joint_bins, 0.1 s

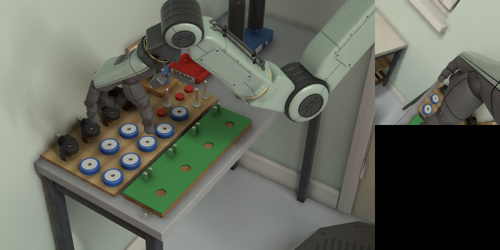R joints -41 35 103 -24 -106 27, 599 360 292, 0 0 -100, 100 0 0, 66, tips 20 -4 149, 20 109 150, 8 53 90, -13 48 80. Torso joints 632. Base. Camera 195 1219 1071, 23 -73 -64, -96 -29 0

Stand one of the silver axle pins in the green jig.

136 121 133 133 133 123 117 128 131 128 128 125 128 128 128 128 128 128 128 128 128 128 128
